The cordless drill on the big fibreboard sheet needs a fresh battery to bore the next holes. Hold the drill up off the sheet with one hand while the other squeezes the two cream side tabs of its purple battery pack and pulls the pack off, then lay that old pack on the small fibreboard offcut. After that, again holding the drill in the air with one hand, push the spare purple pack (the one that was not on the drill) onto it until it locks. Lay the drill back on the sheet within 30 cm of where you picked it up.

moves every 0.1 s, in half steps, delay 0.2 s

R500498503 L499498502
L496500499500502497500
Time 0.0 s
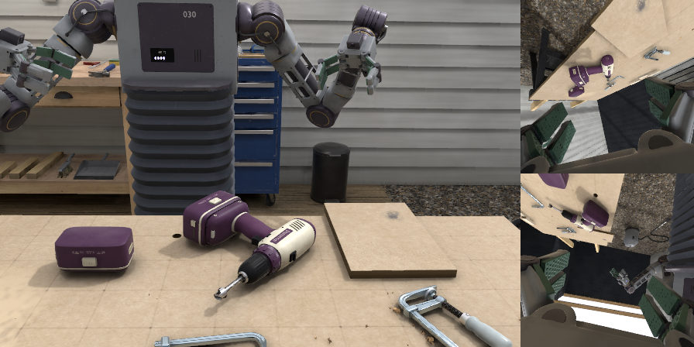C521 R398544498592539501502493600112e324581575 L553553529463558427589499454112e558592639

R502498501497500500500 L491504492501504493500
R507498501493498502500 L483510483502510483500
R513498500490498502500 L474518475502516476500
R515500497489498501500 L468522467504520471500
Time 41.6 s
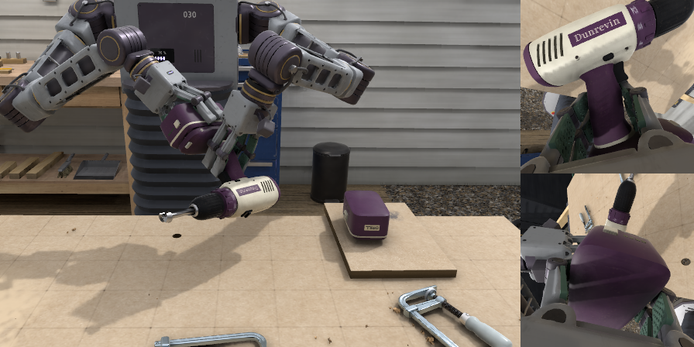C521 R472567476569567472442574534079e355570542 L488583469460591511434479428049e558551549

hold
hold
R495496503
R486490507
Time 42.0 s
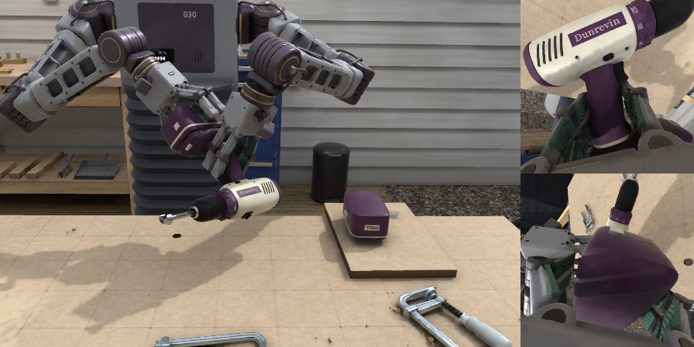C521 R473567476570566473443575534106e356571542 L488584469461592510433479429049e558552549

R477478512
R460462519 L504488501497500500500
R444448523 L511494499497498497500
R429446524 L527508497496496489500
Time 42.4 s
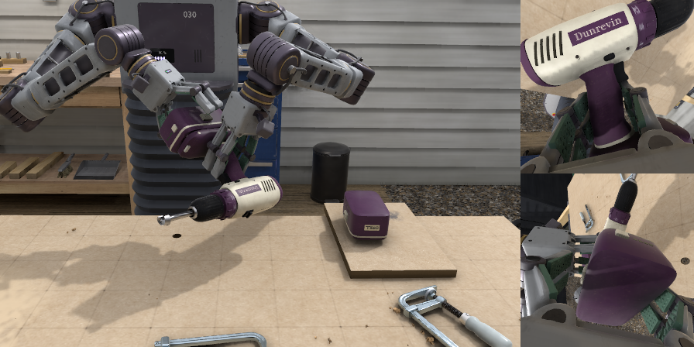C521 R471565477570566473442574534106e354570542 L488583469461592510433479429048e558551549

R419452520500500500506 L541524493497494479500
R413470512e448494524 L550540491497494476490
R408486505e447500531 L554548489497494476500
R406496501e446500535 L545554491496494480500
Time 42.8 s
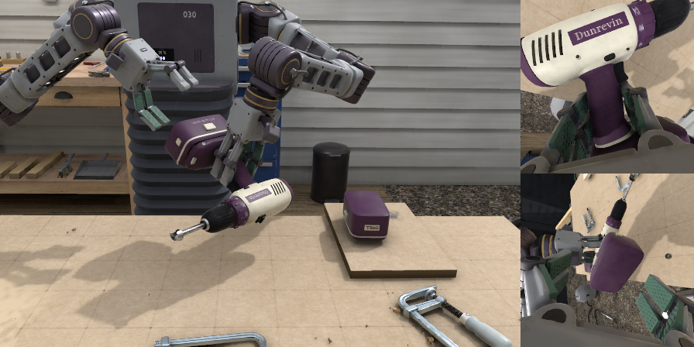C521 R457555481570566473443575534107e344567545 L493588467470595509433486427048e558551549

R405498500 L530552496495496485500
R404498501 L513544500494498492500
R404498501 L500534503493500496500
R405498500 L496524505491500495500
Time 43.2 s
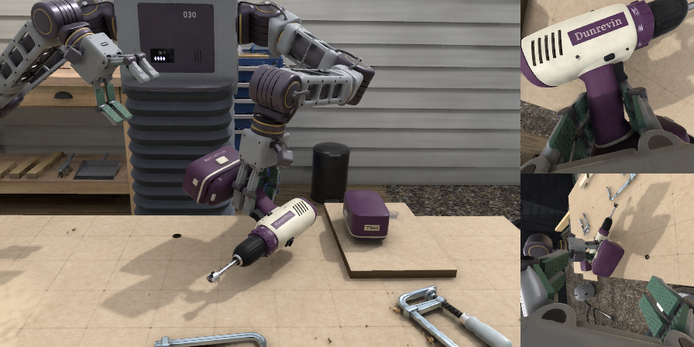C521 R438554481570566473443575534112e331567553 L503602465486599507435496424047e558552550

R408498500 L495518506489500491500
R421498500 L495514506485500487500e497500495
R438498502502500501500 L495514506482502482500e497498495
R462498501 L496516507480502477500e494502495
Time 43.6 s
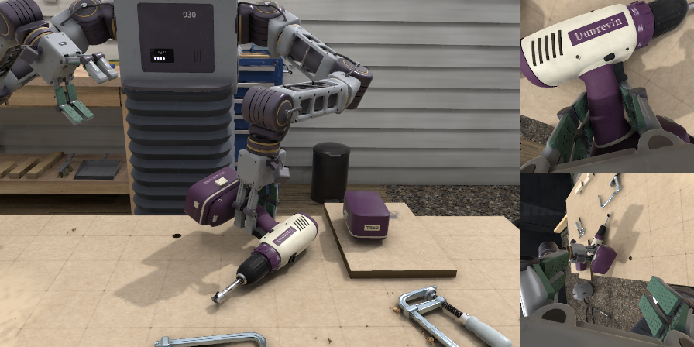C521 R418554481570566473443575534112e319564563 L503611466493600503435498424047e558555551

R483498501 L496516507480500477500e493506496
R496498502 L498512506483498480500e488506492
L499506504487500484500e487504491
Re508508494 L502508504490500487500
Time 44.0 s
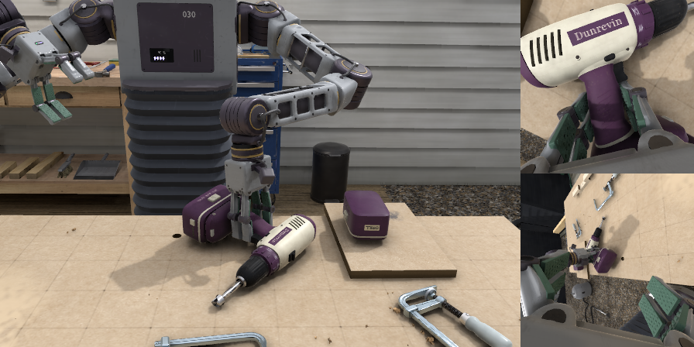C521 R409554481570566473443575534112e315563567 L502617466511599489434498425048e559556552

L502508504495498488500
R500500500
hold
hold
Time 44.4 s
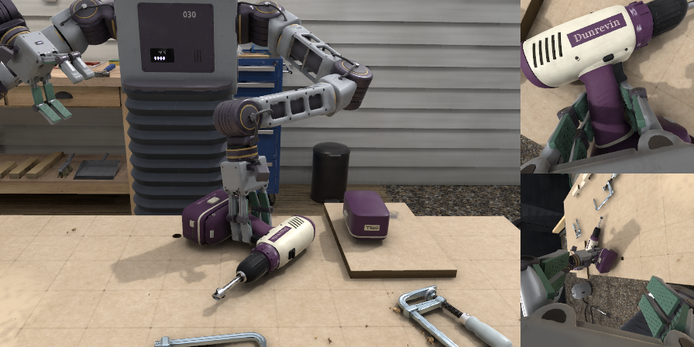C521 R409554481570566473442574534112e315564567 L502618467514597482433496426047e559556552

L500506503
hold
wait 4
L499486502496500499500
hold
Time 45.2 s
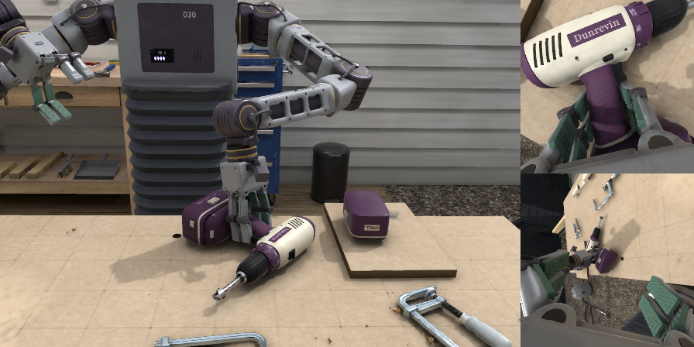C521 R409554481570566473442574534112e315564567 L502618467515597482433497425047e559556552

L499488502
hold
R500496506
hold
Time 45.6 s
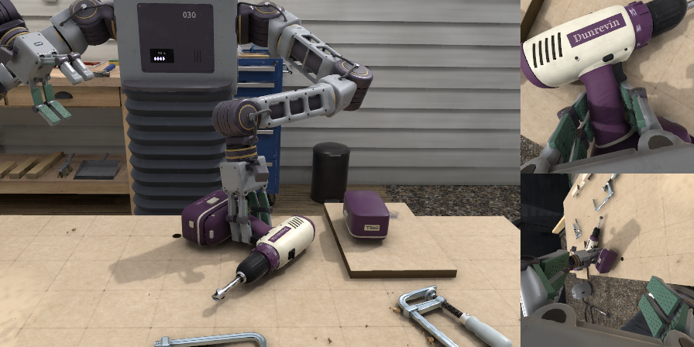C521 R409554480570566473442574534112e315564567 L502618466515597482433497426047e559556552

L499486504
hold
hold
hold
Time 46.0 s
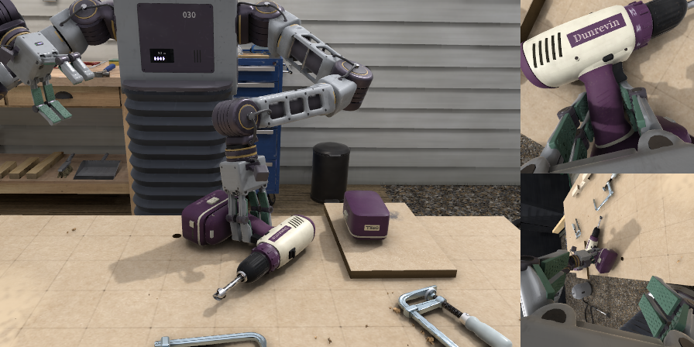C521 R409554481570566473442574534112e315564567 L502617466515597482434497425047e559556552

L500498503500500500527
hold
hold
hold
hold
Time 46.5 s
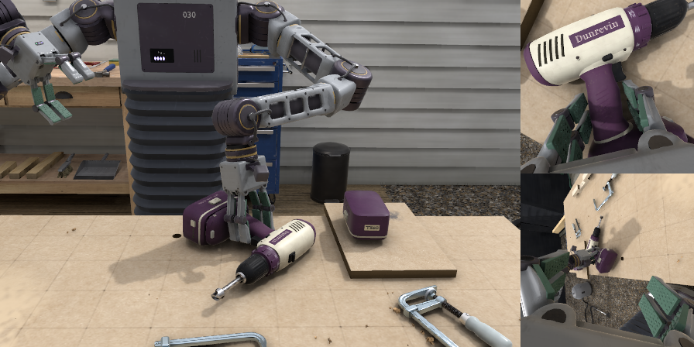C521 R409554481570566473442574534112e315564567 L502617466515597483434497425067e559556552

L503498503502500494500
L503492503502498491500
L500468503
L502438504501500498500
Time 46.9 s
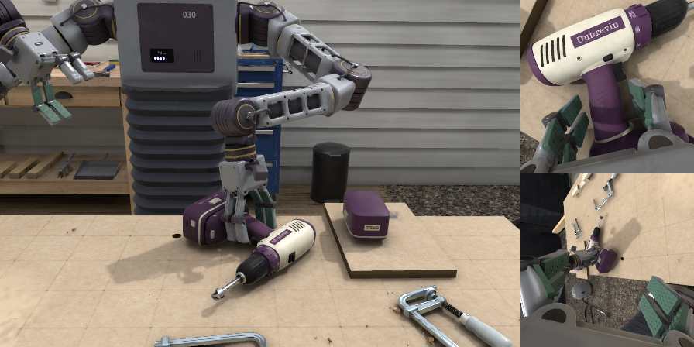C521 R409554481570566473442574534112e315564567 L502617466518597483434499425074e558556552

L508414509497500503500
L514410517492500506538
L525414532485500511500e555472537
L536416547477500517500e576470562
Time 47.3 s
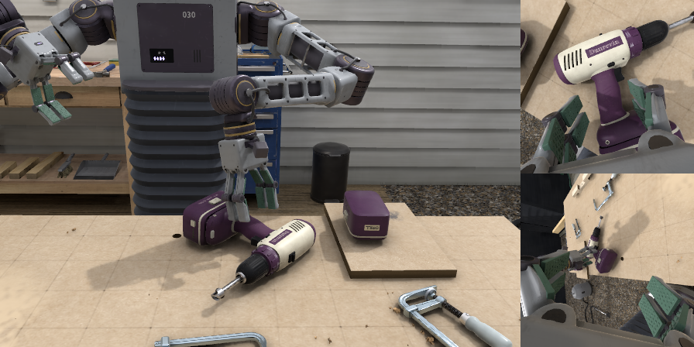C521 R409554481570566473442574534112e315564567 L503604467518597482434498425075e560553551

L542422555475500520500e584472583
L542430555476500522500
L532446543480500517500
L521464528487500512500
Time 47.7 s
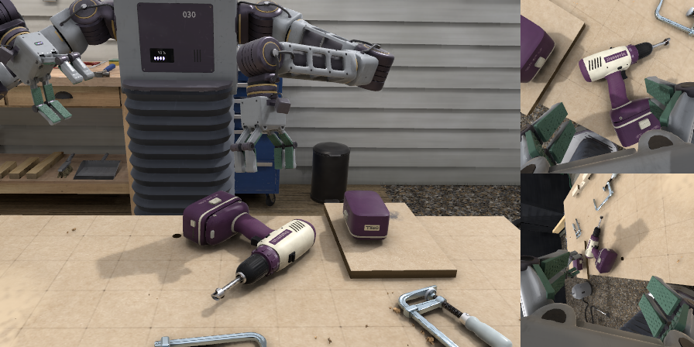C521 R409554481570566473442574534112e315564567 L510587477506594466435477427112e575547564

L510482513495500506500
L503492505
L499496502
hold
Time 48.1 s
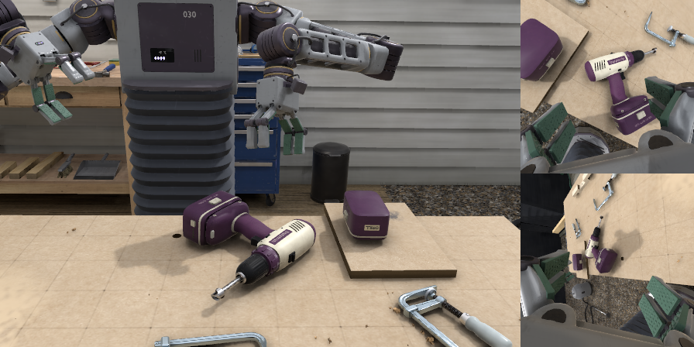C521 R409554481570566473442574534112e315564567 L514580482499591458437466430112e584542576

L500496503
hold
hold
hold
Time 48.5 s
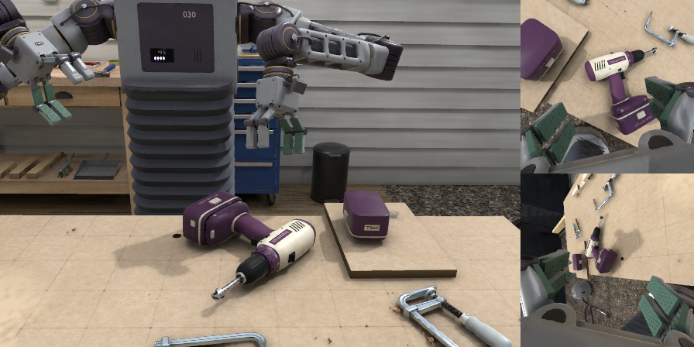C521 R409554481570566473442574534112e315564567 L514580482499591458437467429112e584542576

hold
hold
hold
hold
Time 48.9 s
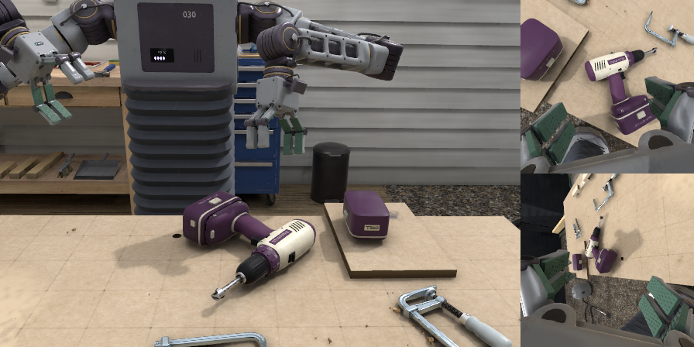C521 R409554481570566473442574534112e315564567 L514580482499591458437467429112e584542576

hold
hold
hold
hold
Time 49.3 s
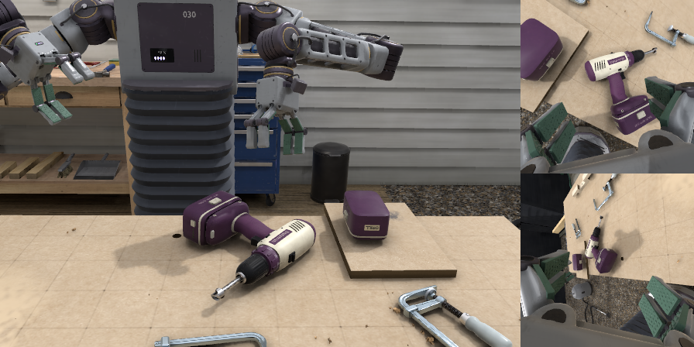C521 R409554481570566473442574534112e315564567 L514580482499591458437467429112e584542576

done
